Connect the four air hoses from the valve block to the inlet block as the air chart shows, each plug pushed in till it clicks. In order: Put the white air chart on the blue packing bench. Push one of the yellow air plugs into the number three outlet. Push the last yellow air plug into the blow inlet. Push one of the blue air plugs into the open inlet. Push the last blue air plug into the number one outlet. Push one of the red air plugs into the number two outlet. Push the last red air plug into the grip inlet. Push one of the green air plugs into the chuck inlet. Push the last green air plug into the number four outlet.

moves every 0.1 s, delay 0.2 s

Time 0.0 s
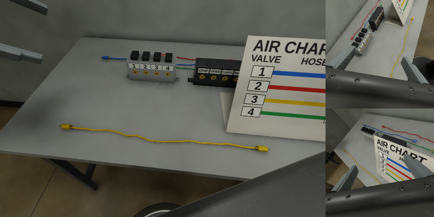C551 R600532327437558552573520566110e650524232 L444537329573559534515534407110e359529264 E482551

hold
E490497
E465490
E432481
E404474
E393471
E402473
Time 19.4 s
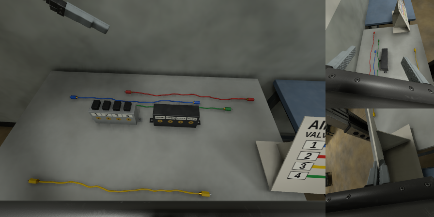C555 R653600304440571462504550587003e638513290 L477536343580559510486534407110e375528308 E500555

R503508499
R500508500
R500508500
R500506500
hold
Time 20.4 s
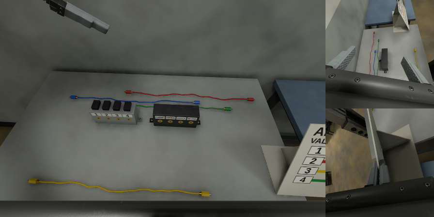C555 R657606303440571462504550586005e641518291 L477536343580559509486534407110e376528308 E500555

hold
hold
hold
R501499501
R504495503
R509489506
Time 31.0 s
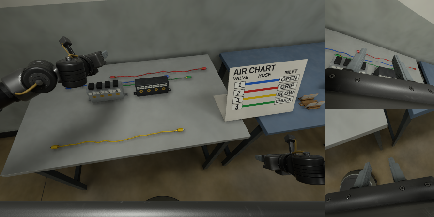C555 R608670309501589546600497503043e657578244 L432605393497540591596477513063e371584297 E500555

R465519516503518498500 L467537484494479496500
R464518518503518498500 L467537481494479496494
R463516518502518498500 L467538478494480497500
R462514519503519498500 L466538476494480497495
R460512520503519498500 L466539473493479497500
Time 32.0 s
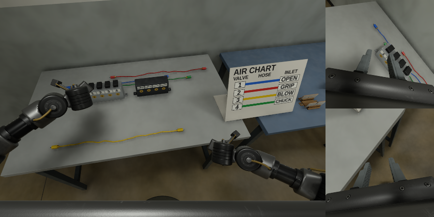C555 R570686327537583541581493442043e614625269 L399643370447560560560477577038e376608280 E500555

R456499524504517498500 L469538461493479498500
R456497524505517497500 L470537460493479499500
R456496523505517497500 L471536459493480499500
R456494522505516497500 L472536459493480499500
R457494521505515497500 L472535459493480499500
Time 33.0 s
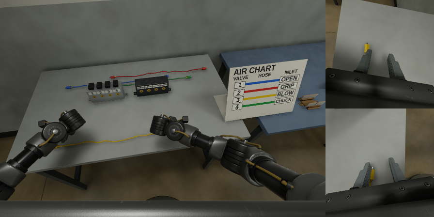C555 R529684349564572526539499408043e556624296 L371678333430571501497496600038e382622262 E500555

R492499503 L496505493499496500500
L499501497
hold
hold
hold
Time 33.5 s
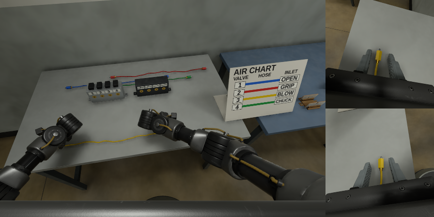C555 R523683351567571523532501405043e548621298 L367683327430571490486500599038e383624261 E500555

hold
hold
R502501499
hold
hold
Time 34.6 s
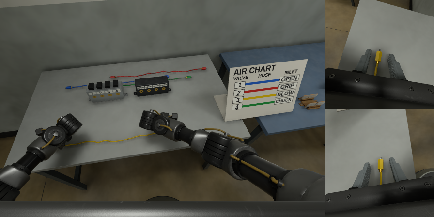C555 R525686352567571523532500405039e548621297 L365686328430571490485500599041e384624262 E500555

R502516501 L498516500500500500500
R500509500 L500509500
L500503500
hold
hold
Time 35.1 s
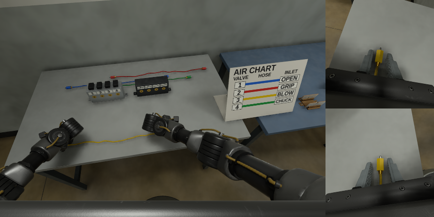C555 R526693353567571522532499405036e544620297 L363693328430571489485500599031e385624264 E500555

R500500500500500500464 L500499500500500500469
R500500500
hold
hold
hold
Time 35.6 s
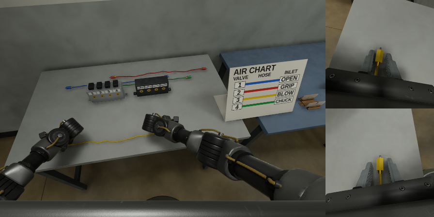C555 R526693353567571522532500405021e544620297 L363693328430571489485500599017e385624264 E500555

hold
R500498500500499500500 L501498500
R500494500 L501494500500501500500
R499489500500496500500 L502489501500504500500
R497484500500492500500 L503484501500508500500
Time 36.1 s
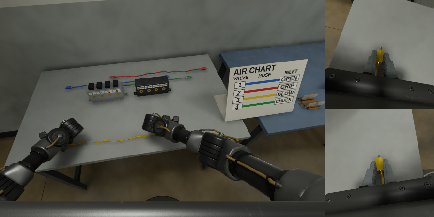C555 R526693353567571523533500406017e544620297 L364693328430571489485500599016e385624264 E500555

R497483500500489500500 L503483502500510500500
R497485501500488500500 L502485502500511500500
R499490501500491500500 L501490502500509500500
hold
L500499500500502500500
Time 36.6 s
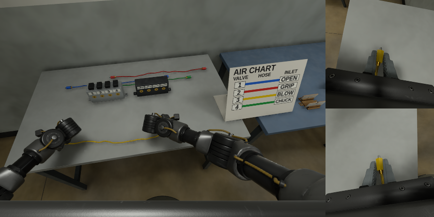C555 R524686353563571533546500411017e552622297 L365686329429571499499500600016e381622260 E500555

hold
hold
R500500498499498501500 L504500499500502499500
R501500496498497503500 L508500499500505498500
R503500493496494506500 L515500498500510496500
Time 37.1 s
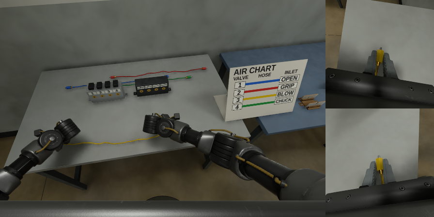C555 R524685353561571534549500413017e555622297 L365685329430571502503500600016e379621258 E500555

R505500491495491509500 L520500497500514495500
R506500489494488511500 L524500495500517493500
R506500489494486512500 L526499495501519493500
R505499489495485513500 L528499494501519493500
R504500489496484513500 L527499495501519493500
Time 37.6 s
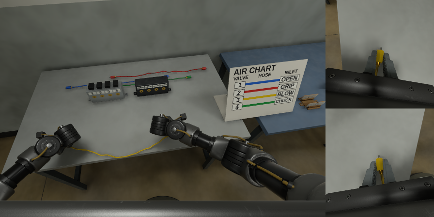C555 R526685349544582536562501422017e568628291 L374685327439577518526498597016e376620251 E500555

R503500489497484513500 L528500495501520493500
R503500489498484512500 L527499495502520493500e485487486
R503499488499484512500 L529499494503520493500e482483491
R503499488500483512500 L530499493503519493500e481480497
R503499487502483511500e521510462 L531498493503519494500e480477504
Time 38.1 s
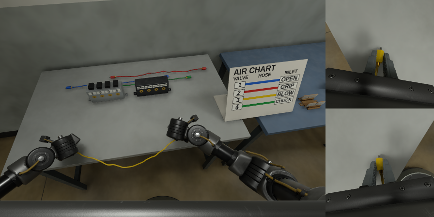C555 R528685344516590540580512441017e582634277 L388685325457582537555491583016e369615244 E500555

R503499487504483510500e521507464 L532498493503520494500e483479504
R502499486506484510500e525504469 L534499492504520494500
R502498485507484509500e531498477 L535499491505519494500
R502497483508485508500 L537499491506519494500
R502497481509485507500 L540498491506519494500
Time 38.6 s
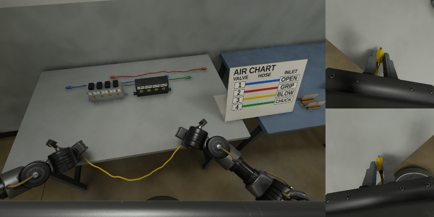C555 R529684338491589545589528464017e590637263 L402685321477583552576482563016e363607246 E500555

R502498480511487506500 L543499489507519494500
R502498477513489505500 L546499487508519494500
R501498473514492503500 L550498486508519495500
R501498469515494501500 L553497485509518495500
R500499466514496499500 L554497484509517495500
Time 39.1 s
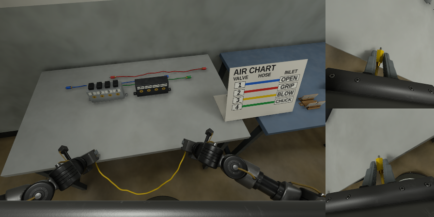C555 R529683326470576557591542492017e611631254 L425684316506576564590467530016e364610241 E500555

R499500466512498498500 L550498485509515496500
R498500472508500498500 L538498489508511497500
R497500481505500499500 L526499493505507498500
R498500491 L512500497503504499500
L504500500501502499500
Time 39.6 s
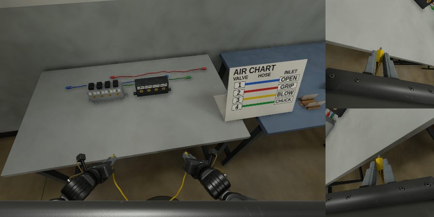C555 R529683313469566568591541503017e610633239 L446683310525566570592460505016e372618236 E500555

hold
hold
hold
B504500503
B517500513
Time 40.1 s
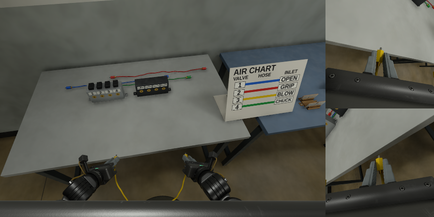C555 R529683312469566568591540503017e610633238 L447683310527565571591459503016e372618236 E500555

B533501526
B545501536
L499503506 B548502538
R499501503 B544501534
B532501525
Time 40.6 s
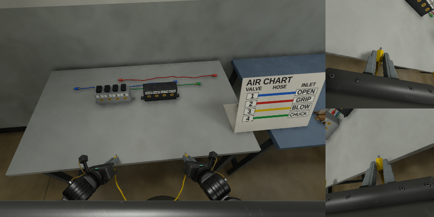C555 R529683311468566568591541503017e610633237 L447683309527566570591459503016e372618235 E500555

B516500512
B509500503
L501498496 B516500498
B530500499
B542500499
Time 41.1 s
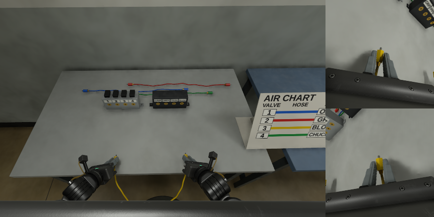C554 R529682312469566569591540503017e610633239 L447683310527565571591459503016e372618237 E500555

B552500499
B560500499
B563500499
B563500499
B562500499
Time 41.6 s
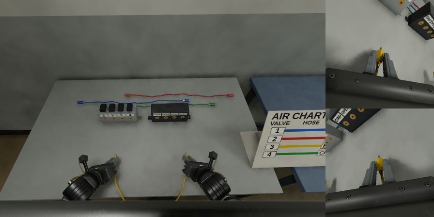C555 R529683312469566568591540503017e610633234 L447683309527566571591459503016e372618232 E500555

B558500499
B551500499
B540500500
B528500500
B514500500
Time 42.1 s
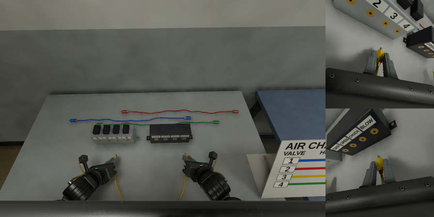C555 R529683311469566568591541503017e610633236 L447683309527566570591459503016e372618234 E500555

hold
hold
hold
hold
hold
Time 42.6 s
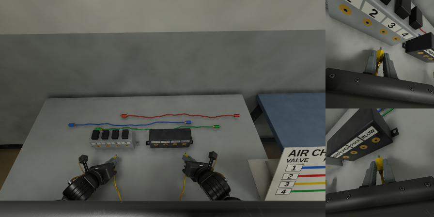C555 R529683312469566568591540503017e610633239 L447683310527565571591459503016e372618237 E500555

hold
hold
R500499500 L500499500
R500500506 L500499506
R500500514 L499500514
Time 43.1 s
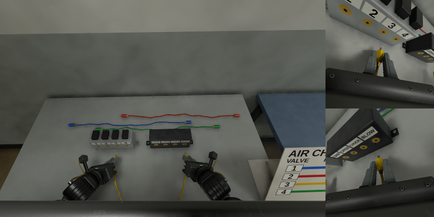C555 R529683312469566568591541503017e610633238 L447683310527565571591459503016e372618236 E500555

R499500521 L499500521
R499500523 L499499523
R499500521 L499498521
R500500517 L499499516
R499499514 L499500513
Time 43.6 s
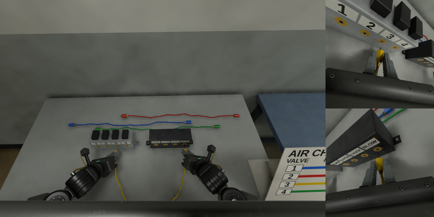C555 R528683320469566568591540503017e610633244 L447683318527565571591459503016e372618242 E500555

R499499513 L500500513
R499499513 L500499514
R499500515 L500500515
R499500514 L500500515
L500500512
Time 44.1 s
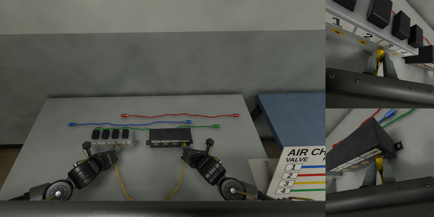C554 R528683326469567567592540503016e609633251 L447683324527566570591460503016e372618248 E500555

R499499506 L500499506
R499499502 L500499502
R500499500 L500499499
R500499497 L500499497
hold
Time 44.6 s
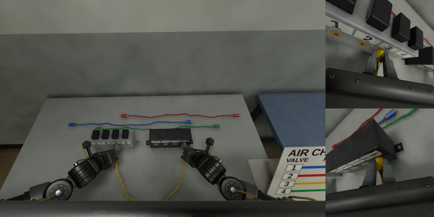C555 R528683325469567568592540503016e610633248 L447683323527566570591459503016e372618245 E500555

hold
hold
R500499497501500500516 L500499497500500500516
hold
hold
R500500499 L500500499
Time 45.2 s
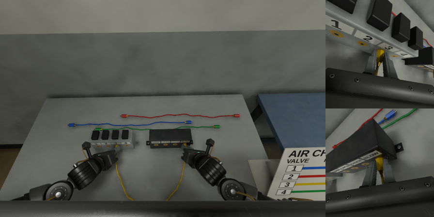C555 R528683324469566568591540503016e609633247 L447683322527566571591459503019e373618244 E500555

R501498500 L499497499
R503494499 L496491498
R506487497 L490480494500499501500
R510478494499501500500 L481467490500497502500
R513472495 L473457490500496502500
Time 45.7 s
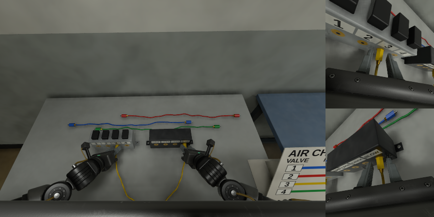C555 R529682324469566569591540503032e610633247 L446681322527566570591459503032e371617244 E500555

R514470499498502499500 L465453495501494503500
R513472509496504498500 L458457505501491504500
R511477520494506497500 L453466516501488505500
R508484529493508496504 L449475528501485506500
R504490536492509495500 L449486537501484507500e491483518
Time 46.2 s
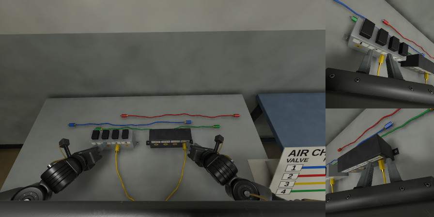C555 R535668325472569567592539498032e615630251 L430660320516566573592464512032e358602242 E500555

R501494541491512495503e467512526 L451494541500482507504e497491522
R502496545490514495500e449520519 L452499544500481507500e502499524
R502499543490516495500e443519522 L455503543499480507500e507506524
R501501541490517495500e450509532 L458505541499480507500
R499501537491518495503 L463506536498480506500
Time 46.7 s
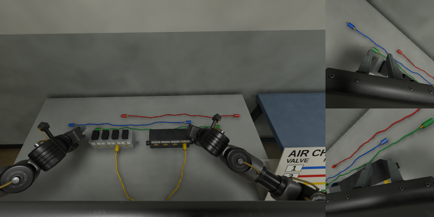C555 R537664343490579560592530475035e598635263 L406656338487566574589474538036e357598251 E500555

R499501535493519495500 L468508532497479505500
R499503531494519495504 L472509527497479504500
R499505528495519495500 L477510522497479504500
R499506523495519496500 L479511518496479503500
R498507519497519495500 L482512514496479502500
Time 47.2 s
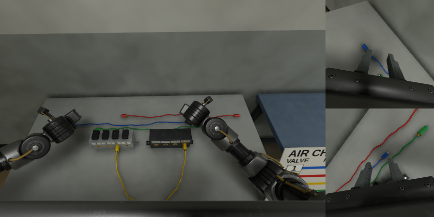C555 R536665360514586549582518445039e583631283 L389660354458566562572483567036e366607262 E500555

R498510515497519495503 L485514510496479502504
R498512512498519495500 L488516508496479502500
R498514507498520495500 L490518506495479501500
R498515504499519494500 L492520503495479500500
R498517500500519493500 L493522501496479500500
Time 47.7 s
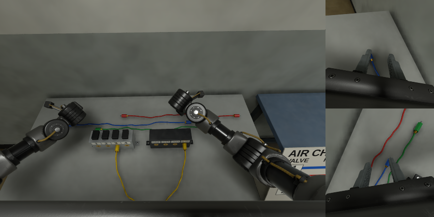C555 R536670369535587536561508421042e572624296 L381667360438568538544491589040e379615274 E500555

R499519496500519493500 L495524499496479500500
R499520492499519493500 L496524499496480499500
R500519490499519493500 L497524498496482499503
R501516489500515494500 L497520498497485500500
R501510491500511496500 L499514498498489500500
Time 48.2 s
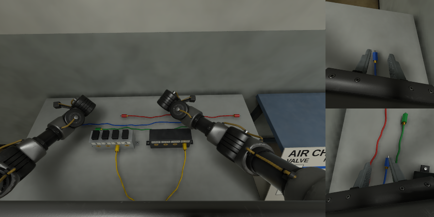C555 R535678368552582522536502407042e560620301 L378677360430570512514497599040e391619283 E500555

R501506493500506498500 L500507499499494500494
hold
hold
L500500500
hold
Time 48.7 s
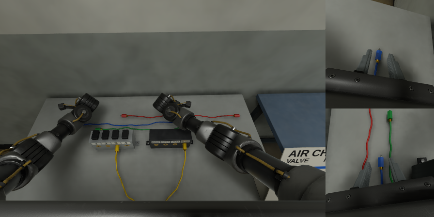C555 R536683364561579512519500402042e551618302 L378683360429571498498500600037e400620289 E500555

hold
hold
R503505501500500500496 L497504500500500500503
R506511503500500500490 L493510501500499500495
R507518504 L491517501
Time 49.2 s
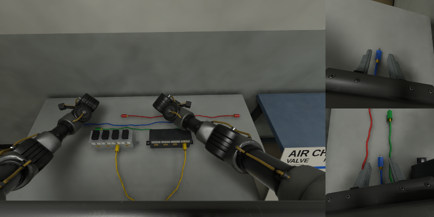C555 R536683364560579512520500402042e552618302 L378683360429571499498500600037e400620289 E500555

R506521504 L492521501500499500491
R504520503 L496520500
R502515501 L499515500
R500508500 L501509499
R500503500500499500503
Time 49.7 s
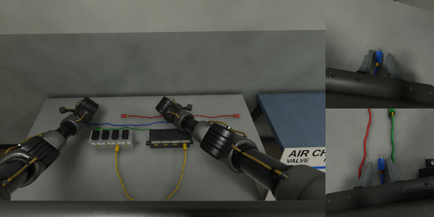C555 R538692366561579512519500402032e547617302 L374692360429571497497500600031e404620291 E500555

hold
R500500500500500500496
hold
R500500500500500501465 L500500500500500500469
hold
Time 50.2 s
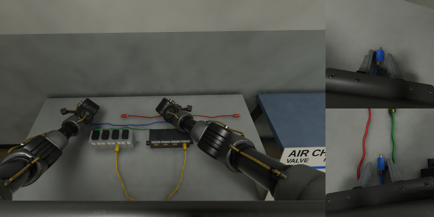C555 R538694366561579512520500402031e545616302 L374693360429571498497500600031e406621292 E500555

L500499500
hold
hold
hold
R500498500 L500498500500501500500
R499494500 L501494500
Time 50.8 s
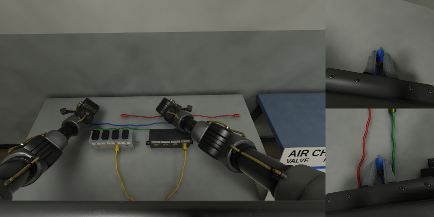C555 R538694366560579512520500402017e546616302 L374693360429571498497500600016e406620292 E500555

R499489499 L502489501500504500500
R498484499 L502484501500508500500
R498483499 L503483501500511500500
R498485499 L502485501500512500500
R499490499 L502491501500509500500
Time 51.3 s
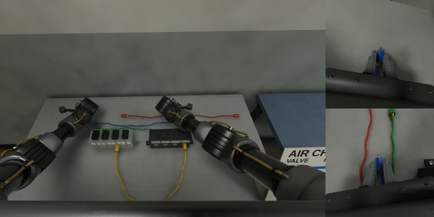C555 R537689366560579513520500402017e549617302 L375689360429571503504500600016e401621289 E500555

hold
L501499501
hold
hold
R499495502500498500500 L500493500500503500500
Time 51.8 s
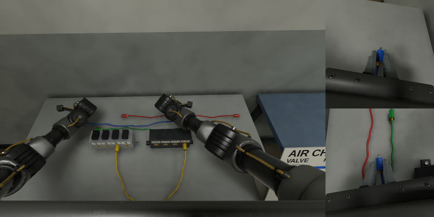C555 R537686366560579512520500402017e551618302 L376685361430571510514500599016e395620285 E500555

R498489504499495501500 L500486500500506500500
R497479506499489502500 L501474501500511499500
R496472507498485503500 L502465501499515499500
R496468506499481503500 L503458502499519499500
R496467504499480502500 L503457502499520498500
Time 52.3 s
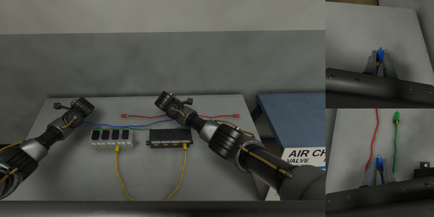C555 R536680367557580517529500404017e555618302 L376679361432571517524500597016e391619282 E500555

R496468502500479501500 L503458503499521498500
R495468503500479501500 L502460503499521499500
R496470503500479501500 L503464502500521500500
R496470503500479500500e521501499 L503465502500521500500
R497469501501479500500 L504467502500521500500
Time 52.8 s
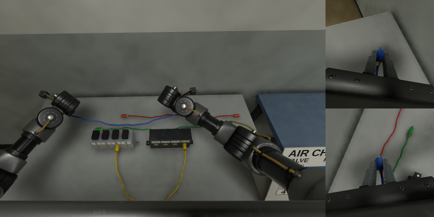C555 R533663370544582536563500422017e569621301 L378657363444573539559501581016e381619268 E500555

R496468501502479500500 L505468502501521500500
R497467500502479500500 L506470502502521501500
R497467500502479499500 L506472503502521501500
R497466498502480498500 L505475504502520502500e570528510
R498467498502482498500 L505479504502518501500e578520523
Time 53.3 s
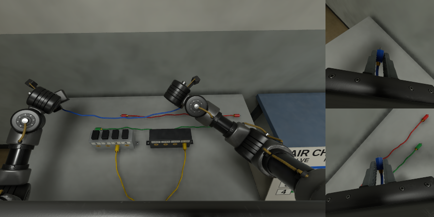C555 R531647370529581551586502449017e578622299 L380642364462572558584500555016e397632262 E500555

R499474498502487498500 L504485503502513501500e562508527
R500483499502491498500 L503490502501508500500
R499492500 L501496501500504500500
hold
L499500500
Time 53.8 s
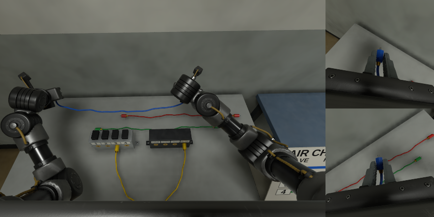C555 R531636369520579559595500468017e579623297 L382635365474571566593500537016e425636273 E500555

hold
hold
hold
B497500500
B487500500
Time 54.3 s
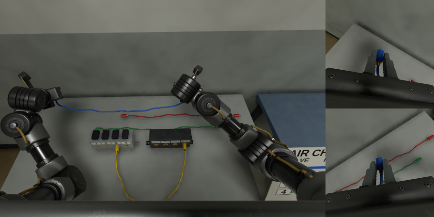C555 R531636369520579559595500468017e579623297 L382635365474571566593500537016e425636273 E500555

B472500500
B459500500
B449500500
B442500500
R501499498500499500500 B439500500
